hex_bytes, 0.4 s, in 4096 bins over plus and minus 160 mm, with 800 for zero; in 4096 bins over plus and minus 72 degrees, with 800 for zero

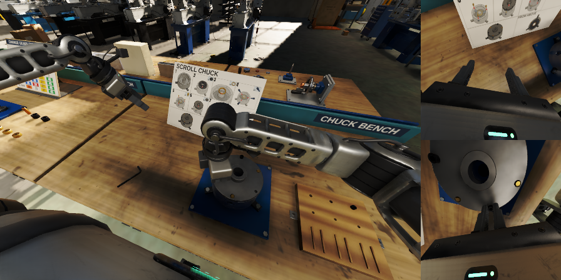R 16 383 208, 0 100 0, 16 0 -99, 12. L -256 284 459, 42 86 28, 56 0 -83, 70. Base. Head 19 47. Camera 492, 0 73 68, 100 0 0

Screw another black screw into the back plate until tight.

8008008007FE7FF809C208008008008008008005D2800800800800800
